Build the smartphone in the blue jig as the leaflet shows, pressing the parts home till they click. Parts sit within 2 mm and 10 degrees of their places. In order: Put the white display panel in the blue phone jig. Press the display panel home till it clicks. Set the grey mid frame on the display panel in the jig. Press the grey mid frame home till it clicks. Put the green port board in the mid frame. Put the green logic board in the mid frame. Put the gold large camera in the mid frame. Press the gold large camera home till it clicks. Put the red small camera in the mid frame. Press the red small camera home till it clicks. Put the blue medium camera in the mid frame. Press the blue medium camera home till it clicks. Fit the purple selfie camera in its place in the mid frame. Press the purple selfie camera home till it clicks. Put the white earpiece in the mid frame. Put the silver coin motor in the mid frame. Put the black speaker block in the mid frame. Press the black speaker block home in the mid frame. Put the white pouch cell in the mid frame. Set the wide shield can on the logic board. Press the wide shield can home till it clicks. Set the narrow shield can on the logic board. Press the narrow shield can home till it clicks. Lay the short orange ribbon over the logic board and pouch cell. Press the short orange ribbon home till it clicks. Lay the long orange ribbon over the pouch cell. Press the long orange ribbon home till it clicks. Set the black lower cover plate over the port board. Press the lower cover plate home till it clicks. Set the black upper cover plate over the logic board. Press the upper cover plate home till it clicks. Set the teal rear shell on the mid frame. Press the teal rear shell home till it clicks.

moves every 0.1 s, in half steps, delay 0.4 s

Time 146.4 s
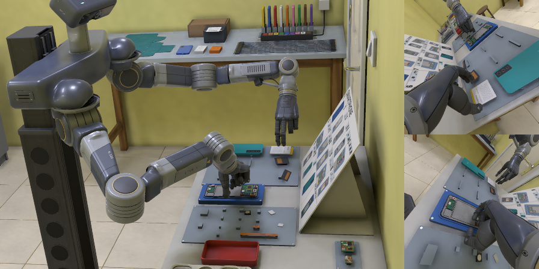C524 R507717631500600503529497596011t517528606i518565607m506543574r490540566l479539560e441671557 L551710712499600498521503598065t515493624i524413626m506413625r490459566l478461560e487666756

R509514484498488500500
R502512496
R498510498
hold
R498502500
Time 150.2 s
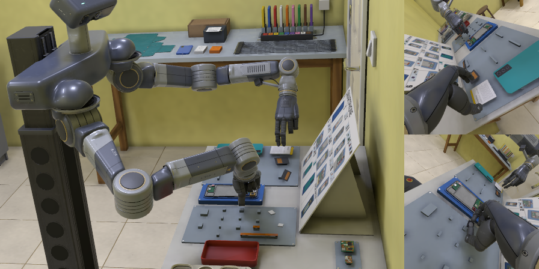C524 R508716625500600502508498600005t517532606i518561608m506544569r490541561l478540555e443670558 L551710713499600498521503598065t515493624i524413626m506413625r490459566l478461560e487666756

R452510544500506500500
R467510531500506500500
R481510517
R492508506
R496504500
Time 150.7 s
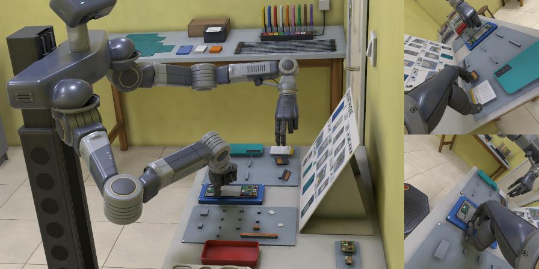C524 R493717640500600502515498599005t517532606i518561608m506544569r490541561l478540555e439672556 L551710713499600498521503598065t515493624i524413626m506413625r490459566l478461560e487666756

R498502500
R498500500
hold
hold
hold
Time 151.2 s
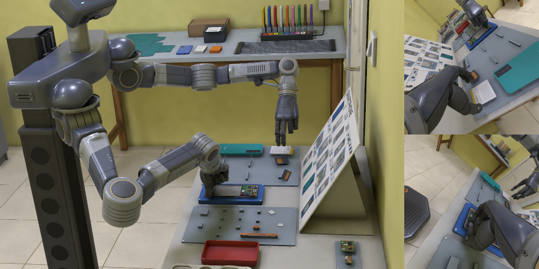C524 R489720643500600502517498598005t517532606i518561608m506544569r490541561l478540555e439673556 L551710713499600498521503598065t515493624i524413626m506413625r490459566l478461560e487666756

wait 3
R500500500500500498500
R500502500502498498500
R498504500502498498500e500500500
R498504500
hold
Ri500498499
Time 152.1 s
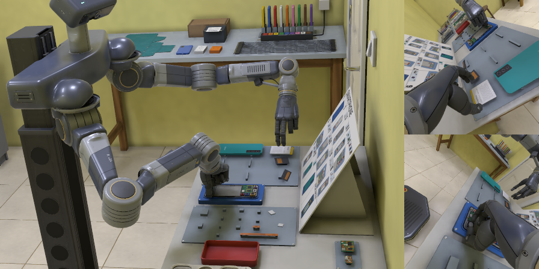C524 R489720643501600502517497599005t517532606i518561608m506544569r490541561l478540555e438674556 L551710713499600498521503598065t515493624i524413626m506413625r490459566l478461560e487666756

R498500500t500501500i500499500
Rt500499500i500501500
Rt500497500i500502500
R498500500t500497500i500503500
Rm500500502r500500502l500500502
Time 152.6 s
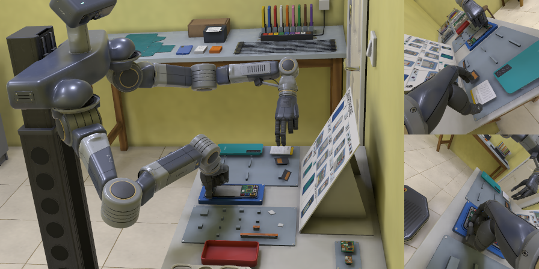C524 R490721643502600503516497599005t517532606i518561608m506544569r490541561l478540555e438673556 L551710713499600498521503598065t515493624i524413626m506413625r490459566l478461560e487666756

R498498500m500500504l501499503
R498490500m500500504r500500502
R498484500m500500503r500500502l500499502
R498488500r500500502
Rm500500501r500500502l500500501
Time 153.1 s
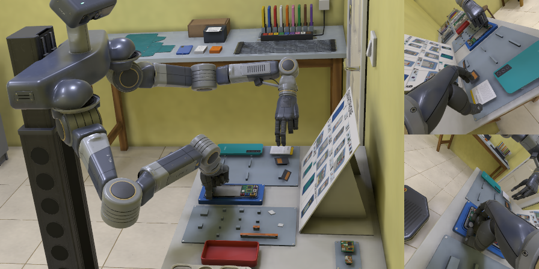C524 R490721643501600503516497599010t517529606i518564608m506544571r490541563l478540557e438673556 L551710713499600498521503598065t515493624i524413626m506413625r490459566l478461560e487666756

hold
Rr500499501
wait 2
Rt500505500i500495500
hold
Ri500494500
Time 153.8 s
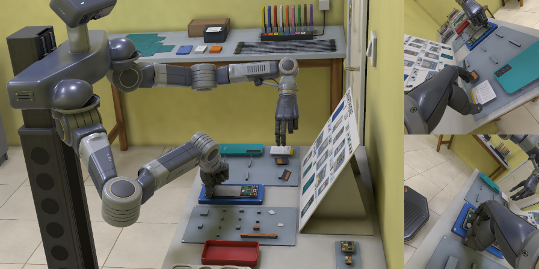C524 R489719643501600503516497599010t517529606i518564608m506544574r490540566l478539559e439673556 L551710713499600498521503598065t515493624i524413626m506413625r490459566l478461560e487666756

Rt500502500i501494500
Rt500502500i501494500
Rt500502500i501494499
Rt500503500
Rt500503500
Rt500503500
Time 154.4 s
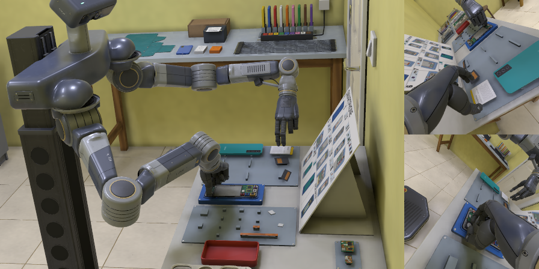C524 R490719643501600503516497599000t517535607i519555609m506544574r490540566l478539559e439673556 L551710713499600498521503598065t515493624i524413626m506413625r490459566l478461560e487666756

R502500500498500502500t500504500i500499500
R502504500t500505500
R500506500t500501499
R498506500t501502498i501497498m500500498r500501498l500500498
R498506500t501502498m500500497r500500497
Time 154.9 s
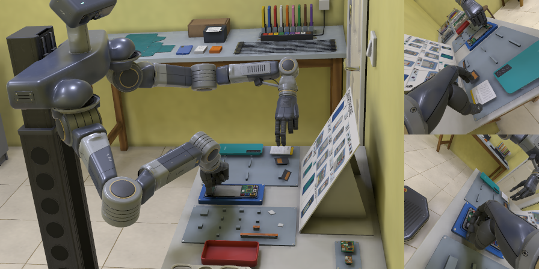C524 R490719643501600502516498599000t517539607i519552608m506544574r490540566l478539559e439672556 L551710712499600498521503598065t515493624i524413626m506413625r490459566l478461560e487666756

R498504500m500500497r500500497l501500497
R496502500i500497499m500500497r500500497l501501498
Rt502513492i502487492r500501498
R496504500t504524482i505479482m500500498r500501498l500501498
Rt506529475i507475475m500500497r500501497l500500498
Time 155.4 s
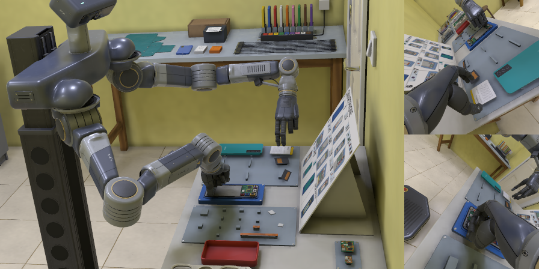C524 R490720643501600502516498599000t518540606i520551607m506544571r490540563l479539557e439673557 L551710713499600498521503598065t515493624i524413626m506413625r490459566l478461560e487666756

Rm500500497l500500498
Rt506529475m500500497r500500497l500501498
Rm500500497r499501497l500501498
Rl500501498
Rt506527477i507475477m500501498
Rr500501499
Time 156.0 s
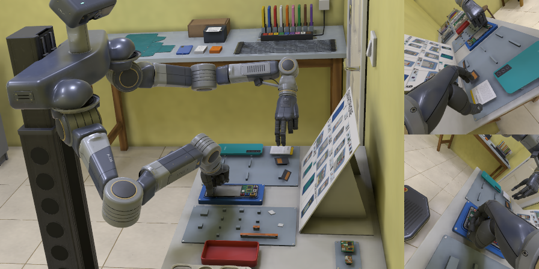C524 R490720643501600502516498599000t517541606i519550607m507544566r490541559l479540554e439673556 L551710712499600498521503598065t515493624i524413626m506413625r490459566l478461560e487666756

R498498502i506476478
R498494502t505526479i506477479
R498492500t504523482i505479482
R498490500t504521484i505481484m500500501r500500501l500500501
Ri504481485m500499502
Ri505480484
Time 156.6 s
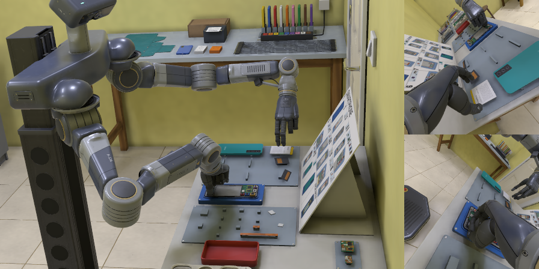C524 R490720643500600502516498599000t517542606i519551607m507545563r490543556l478541551e439673557 L551710712499600498521503598065t515493624i524413626m506413625r490459566l478461560e487666756

Rt504523482i505480483r500500501
Rt504522483
Rt504521484i505481485m500501498r500501499l501500499
Rt503517486i504484487m500500497r500501498l500501498
Rt503514489i504487490m500500497r500501498
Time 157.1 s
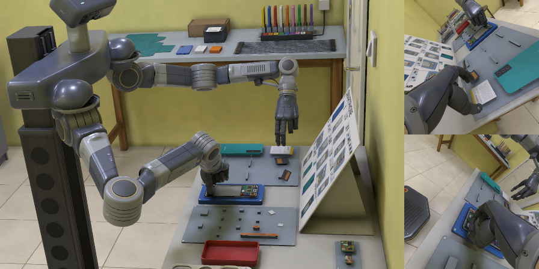C524 R490719643501600502516498599000t517542606i519551608m507544565r490543558l478541552e439673556 L551710713499600498521503598065t515493624i524413626m506413625r490459566l478461560e487666756

Rt502511491i503490492m500501497r500501498l500501498
Rt502510492i503491493m500501497r500501498l500501498
Rt501506495i502496496r499501498
R500502498t500501498i501500499m500501498r499501498l500501498
R502504498t500499499i500502500m500500501r499500500l500499501
R502506498t500498500i499502501m500499505r500499503l501498503
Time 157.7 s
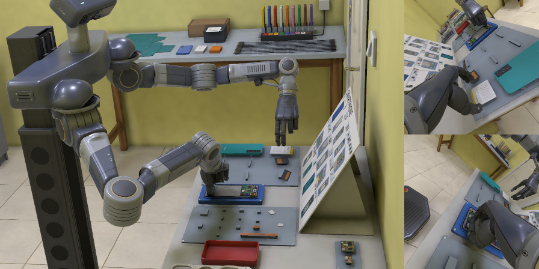C524 R490719643501600502516498599000t517541606i519550607m507545560r490544555l478543549e439673556 L551710713499600498521503598065t515493624i524413626m506413625r490459566l478461560e487666756

R500506500t500499500m500499506r500498504l501498504
R496504500t501508495i501493495m500499506r501498504l501498504
R492502502t504520486i504482486r500499503l501499503
R492500502t506526478i505477478m500500501r500501500l501500501
R492500502t505521483i504481484m500500497r500501497l500501498
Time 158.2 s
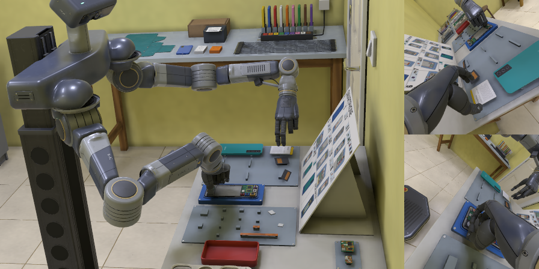C524 R490720643500600502516498599000t517539605i520553607m507545563r490543557l478542551e439673557 L551710713499600498521503598065t515493624i524413626m506413625r490459566l478461560e487666756

R494500500t504517487i504485487r500501497l500501498
R496498500t504513491i504488491m500500497l500501498
Rt503508494i503492494m500500497r500501498l500501498
Rt502503497i502496497r500501498
Rt501498499i501501500m500501497r500501498l500501498
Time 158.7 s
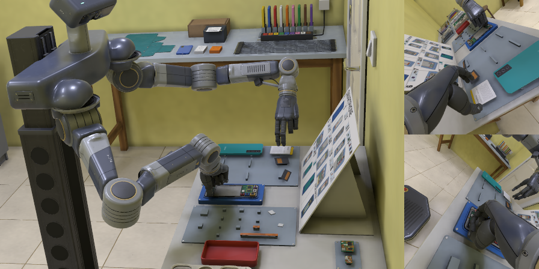C524 R489721643501600502516498599000t516542604i519551606m507544564r490543557l478541552e438674556 L551710713499600498521503598065t515493624i524413626m506413625r490459566l478461560e487666756

R498496500t501496501i501503502m500502499l500500499
R498492500i500503502m500500502r500499501l500499501
R498490500t500496501i500504501m500499504r500498502l501498502e508488500
R500494500t500493502i499509501m500498508r500498506l501499504
Rt500489503i498513501m499500508r500498508l500499506
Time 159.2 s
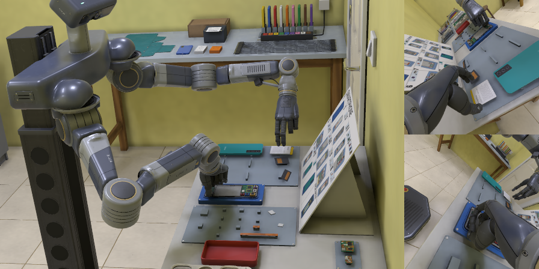C524 R489720643501600502516498599000t517539603i521552606m507545560r490544554l478543549e438674556 L551710713499600498521503598065t515493624i524413626m506413625r490459566l478461560e487666756

R502498498t500490502i498511501m499501508r500499506l501498505
Rt500495500i498506500m500500506r500500502l500499503
Rr500500502l500500502
Rt500501500i499499500m500499502l500500502
R500498500r500499503
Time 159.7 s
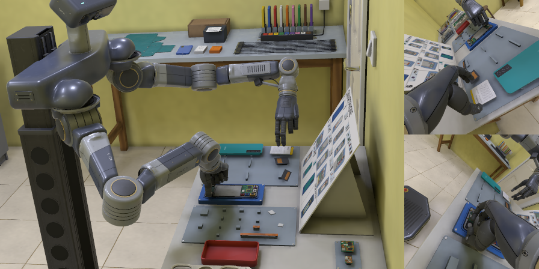C524 R489719643501600502516498599012t517528607i519566608m506544570r490541562l478540556e439672556 L551710713499600498521503598065t515493624i524413626m506413625r490459566l478461560e487666756

Ri500499500r500500502l501500502
hold
R498500500l501500501
Rt501501500i500499500
hold
Rt500501500
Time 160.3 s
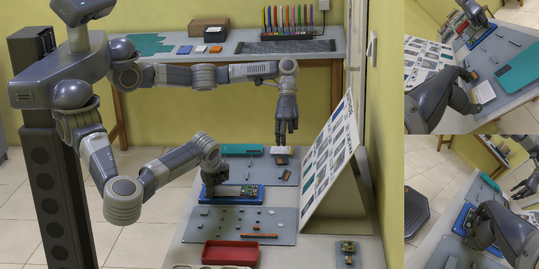C524 R490719643501600502516498599013t517527607i518567608m506543574r490541566l479540559e439672556 L551710713499600498521503598065t515493624i524413626m506413625r490459566l478461560e487666756

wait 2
R504492490500494500500t500499500 L498502500
R515484478500490500500 L498506500
R527476461500486500500 L496512500
R540468445500480500500 L496518500
R548466434500478500500 L496520500
R553468428500478500500e526474507 L496518498
R553478426500480500500e530474509 L498514498
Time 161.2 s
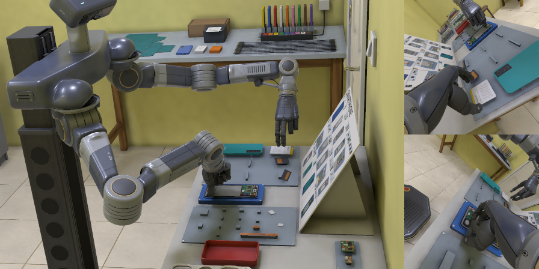C524 R492717640500600502511498599012t517528607i518566608m506543574r490541566l479539559e440671556 L551711713499600498521503598065t515493624i524413626m506413625r490459566l478461560e487667756

R555488426500480500500e533480515 L498510500500500498500
R555496426500478500500e539482521
R553498428498478500500e545478528
R553500428498480500500e551476534 L498500500
R555500428500480500500e557474544
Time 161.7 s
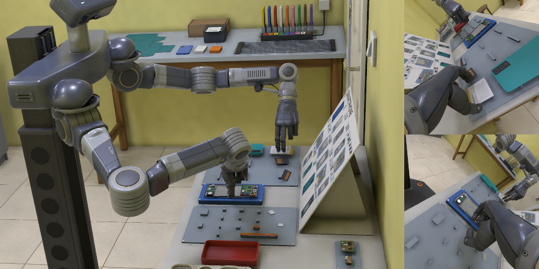C524 R506710620500600502491498600012t517527607i518566608m506543574r490541566l479539559e446665558 L551716712499600498521503598065t515493624i524413626m506413625r490459566l478461560e487669756

R550500432498480500500 L496500500
R544500439498480498500
R532500455498482498500
R517498471498488500500
R506498486498494500500
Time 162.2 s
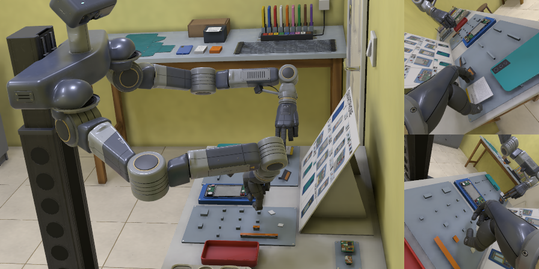C524 R522709600499600503472497596012t517527607i518566608m506543574r490541566l479539559e460659568 L551716712500600498521502598065t515493624i524413626m506413625r490459566l478461560e486669756

R500498496
hold
hold
hold
hold
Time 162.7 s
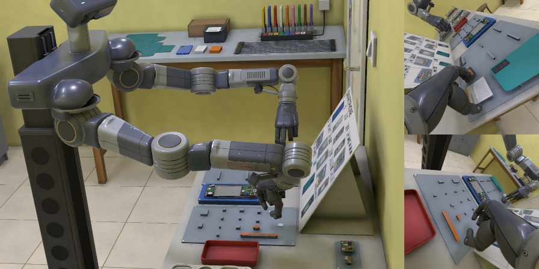C524 R529709592499600503461497592012t517527607i518566608m506543574r490541566l479539559e469655578 L551716713500600498521502598065t515493624i524413626m506413625r490459566l478461560e486669756

hold
R494500500
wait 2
R496498502
hold
L498502500
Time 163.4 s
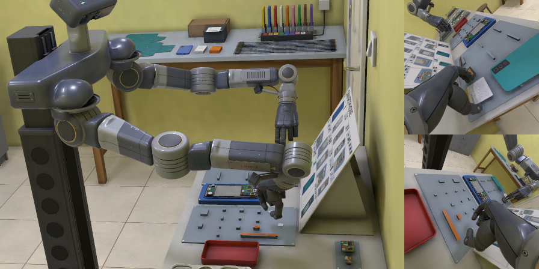C524 R528709591499600502461498592012t517527607i518566608m506543574r490541566l479539559e468655578 L551716712500600498521502598065t515493624i524413626m506413625r490459566l478461560e486669756

L496510498
L496516498
L496514500
L498510500502500500500
hold
L498498500500500500500
Lt500496500i500503500m500503500
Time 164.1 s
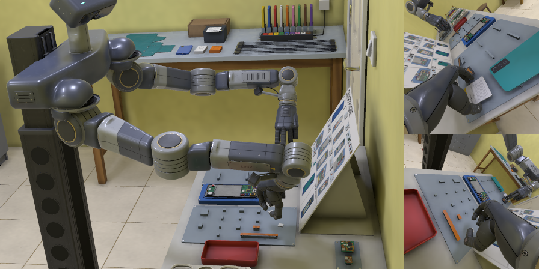C524 R528709591499600502461498592012t517527607i518566608m506543574r490541566l479539559e468655578 L551719712500600498521502598065t515493624i524413626m506413625r490459566l478461560e486670755

L496498500t500494500i500504500m500505500
Li500504500m500505500
Lt500495500i500504500m500505500
Lt499500500i499500500m500501500
Lt500493500i499503500m500503500r500500499l500500499
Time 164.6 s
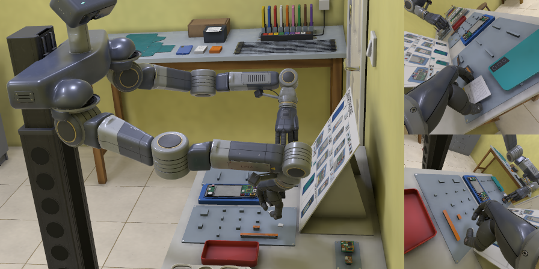C524 R528709591499600502461498592012t517527607i518566608m506543574r490541566l479539559e468655578 L551720712500600498521502598062t515492624i524415626m506414625r490459566l478461560e486671755

Lt501485499i499506500m500506499r500500497l501500497
Lt501480497i500509499m500509498
Lr500500497l501499497
Lt501481497i500510499m500511498r500500497l501500498
Ll500500498
Li499510499r500500497l500500498
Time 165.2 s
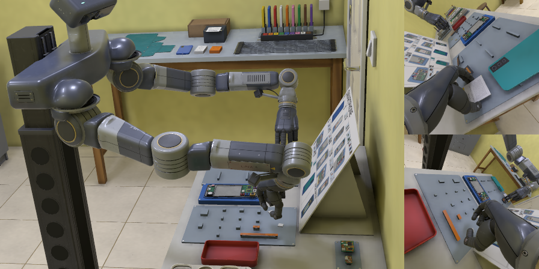C524 R528709591499600502461498592012t517527607i518566608m506543574r490541566l479539559e468655578 L551720712500600498521502598055t515488624i523417626m506417625r490459564l479461557e486671755

Ll500500498
Lr500500497l500499498
hold
hold
L498498498r499499498l500499498
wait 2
Lm499510498r500498499
hold
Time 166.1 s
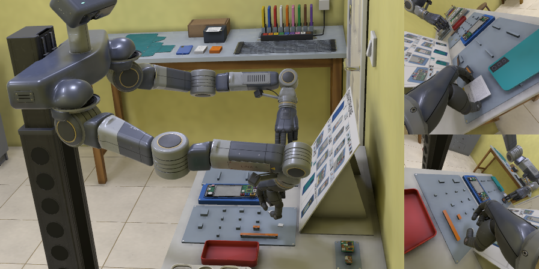C524 R528709591499600502461498592012t517527607i518566608m506543574r490541566l479539559e468655578 L551720712500600498521502598055t515488624i524418625m507418625r491460558l479459552e486671755

L496494500
L496488500
L496482500
L496474498
L488470488e500488508
L475472471500498498500
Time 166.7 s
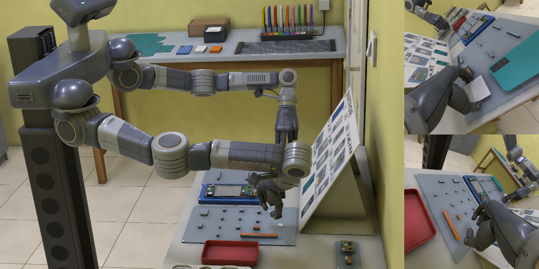C524 R528709591499600502461498592012t517527607i518566608m506543574r490541566l479539559e468655578 L551719712500600498521502598055t515488624i524418625m506418625r490457556l478459551e486670755

L462478453498498496500
L448488436498498494500
L441494424
L437498418498498496500e486524504
L437500418498498494500e488520502
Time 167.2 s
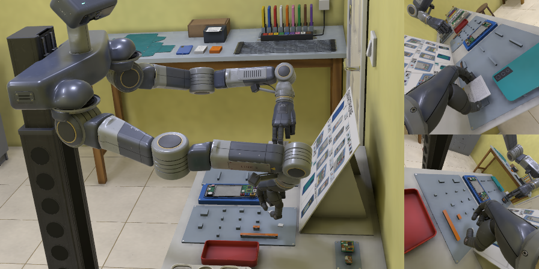C524 R528709591499600502461498592012t517527607i518566608m506543574r490541566l479539559e468655578 L546713706501600498521502598055t515488624i524418625m506418625r490457556l478459551e484671759

L435500420498498494500e492520496
L435498418498498496500
L437498418498498496500
L437498418498498496500
L437500420498498496500e511508476
